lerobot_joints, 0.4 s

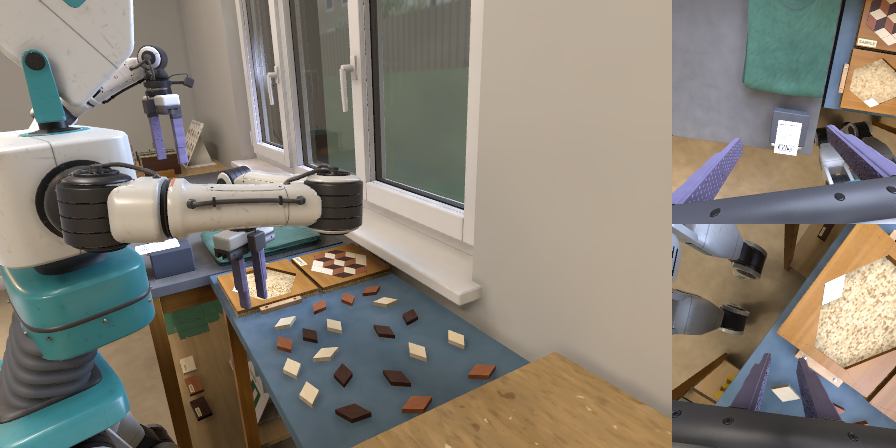R joints 84 34 -93 123 -98 87 -11, 338 -95 55, 1 1 -100, 98 19 1, 40. L joints 126 63 -96 99 -68 113 -140, 399 347 316, 0 0 -100, 0 -100 0, 128. Torso joints 334. Base. Camera -97 -848 505, 64 69 -33, 72 -69 -6
{"right_j1.pos": 83.6, "right_j2.pos": 33.5, "right_j3.pos": -92.7, "right_j4.pos": 123.5, "right_j5.pos": -98.4, "right_j6.pos": 87.4, "right_j7.pos": -10.7, "right_grip.pos": 31, "left_j1.pos": 126.4, "left_j2.pos": 63.1, "left_j3.pos": -95.9, "left_j4.pos": 99.5, "left_j5.pos": -68.3, "left_j6.pos": 113.1, "left_j7.pos": -140.0, "left_grip.pos": 100, "t1.pos": 334.0, "forward.pos": 0.0, "left.pos": 0.0, "turn_left.pos": 0.0}

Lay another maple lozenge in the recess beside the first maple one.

{"right_j1.pos": 83.0, "right_j2.pos": 53.0, "right_j3.pos": -93.0, "right_j4.pos": 134.5, "right_j5.pos": -99.0, "right_j6.pos": 86.8, "right_j7.pos": -17.8, "right_grip.pos": 31, "left_j1.pos": 126.4, "left_j2.pos": 63.1, "left_j3.pos": -96.0, "left_j4.pos": 99.5, "left_j5.pos": -68.4, "left_j6.pos": 113.1, "left_j7.pos": -140.0, "left_grip.pos": 100, "t1.pos": 334.1, "forward.pos": 0.0, "left.pos": 0.0, "turn_left.pos": 0.0}
